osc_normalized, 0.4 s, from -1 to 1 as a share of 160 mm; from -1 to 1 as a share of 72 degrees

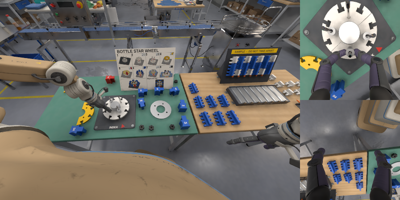R 294 -346 171, 0 0 -100, -18 98 0, 126, tips 0 -74 146, 0 74 147. L 308 363 88, 20 -8 -98, -34 -94 1, 15, tips 0 16 145, 0 -15 146. Base. Head 17 54. Camera 86 22 620, 55 17 -81, 30 -96 0

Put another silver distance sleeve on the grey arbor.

[0.000, 0.000, 0.000, 0.000, 0.000, 0.000, -1.00, 0.000, 0.000, 0.000, 0.000, 0.000, 0.000, -0.002, 0.004, -0.119, 0.000, 0.000, 0.000, 1.00, 0.000, 0.000, 0.000, 0.000, 0.000, 0.000, 0.000, 0.000, 0.000, 0.000, 0.000]
